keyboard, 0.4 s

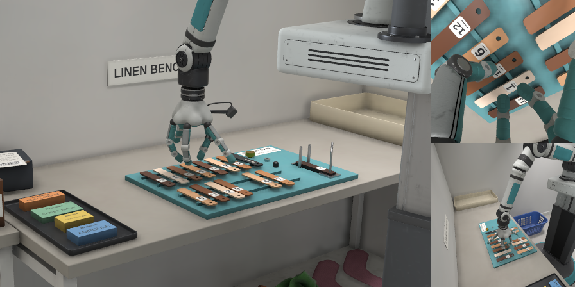R -45 520 1739, 0 100 0, -77 0 -64, 38, tips 0 -27 147, 112 -36 130, 16 22 147, -16 22 147, -112 -37 129. Camera 596, 1 27 96, 100 -3 0

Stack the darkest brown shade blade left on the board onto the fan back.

> a76 f15 s26
